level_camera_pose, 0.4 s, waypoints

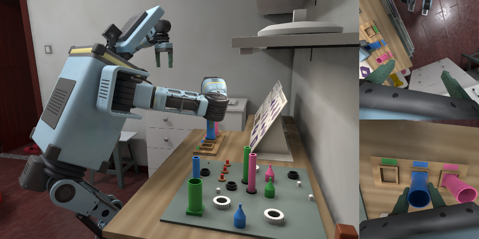R 149 368 1360, 0 100 -1, -2 1 100, 41. L -88 74 1560, 0 100 0, -60 0 80, 110. Base. Camera 476, -1 24 97, 100 3 0
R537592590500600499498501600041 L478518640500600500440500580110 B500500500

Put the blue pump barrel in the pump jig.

R537595590500600499498501600031
